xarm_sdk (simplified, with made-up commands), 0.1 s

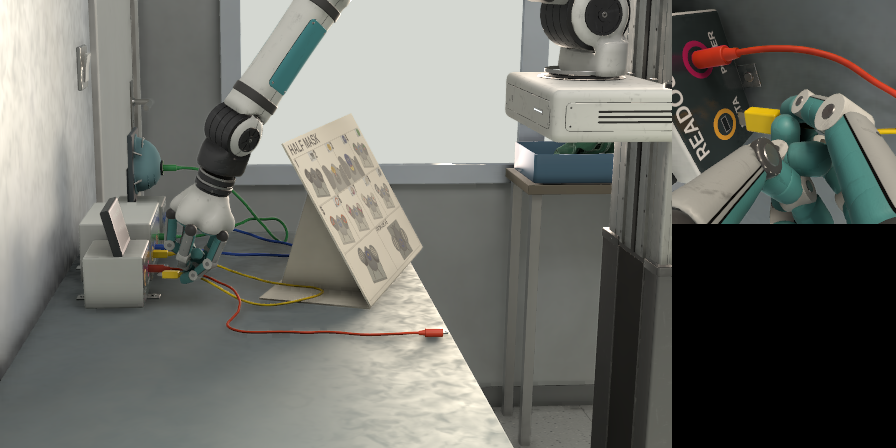R 730 105 50, 34 -13 -93, -32 91 -24, 19, tips 0 31 90, 12 -6 147, 4 10 146, 7 -9 129, 18 4 106. Base. Camera 616 1827 515, -8 -97 -22, -100 8 1
arm.set_servo_cartesian([729.5, 104.7, 49.9, -165.3, 15.8, -156.3])
arm.set_gripper_position(104)
arm.move_thumb(0.0, 31.4, 90.1)
arm.move_index(11.5, -6.0, 147.1)
arm.move_middle(3.7, 9.7, 146.0)
arm.move_ring(7.3, -8.5, 128.8)
arm.move_little(18.3, 3.6, 106.2)
base.move(0.0, 0.0, 0.0)

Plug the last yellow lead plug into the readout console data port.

arm.set_servo_cartesian([731.2, 105.5, 49.4, -164.5, 14.4, -154.0])
arm.set_gripper_position(103)
arm.move_thumb(0.0, 27.5, 100.1)
arm.move_index(4.3, -0.3, 142.0)
arm.move_middle(4.0, 3.5, 143.0)
arm.move_ring(12.2, -16.2, 119.0)
arm.move_little(21.5, 7.1, 96.6)
